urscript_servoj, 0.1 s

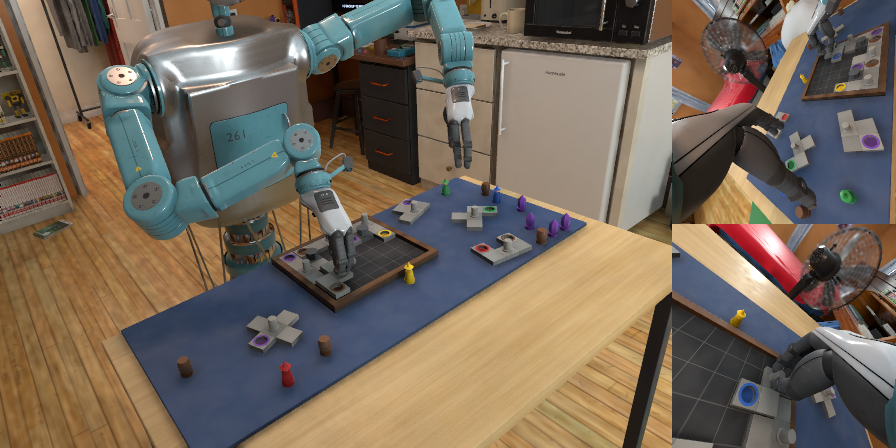R joints 70 16 -67 100 20 -103 77, 564 -62 833, 3 -4 -100, 97 -26 4, 6, tips 15 37 124, 24 57 125, 6 57 125. L joints -25 112 28 116 101 -35 -2, 498 307 917, 0 0 -100, -80 60 0, 96, tips 15 12 123, 21 -106 124, 4 -106 125. Torso joints 213. Base. Camera 1234 -482 1341, -74 47 -48, 58 81 -11
servoj([1.2169, 0.2706, -1.1724, 1.7433, 0.3452, -1.7985, 1.3514]) # right
rq_move(240) # right
set_thumb([0.015, 0.037, 0.124]) # right
set_index([0.024, 0.057, 0.125]) # right
set_middle([0.006, 0.057, 0.125]) # right
servoj([-0.4426, 1.9488, 0.4809, 2.0245, 1.7706, -0.6096, -0.0290]) # left
rq_move(0) # left
set_thumb([0.015, 0.012, 0.123]) # left
set_index([0.021, -0.106, 0.124]) # left
set_middle([0.004, -0.106, 0.125]) # left
set_torso([0.213])
set_base([0.000, 0.000, 0.0000])

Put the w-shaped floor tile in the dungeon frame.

servoj([1.2075, 0.2761, -1.1765, 1.7411, 0.3386, -1.7862, 1.3529]) # right
rq_move(255) # right
set_thumb([0.017, 0.045, 0.121]) # right
set_index([0.022, 0.050, 0.123]) # right
set_middle([0.006, 0.054, 0.123]) # right
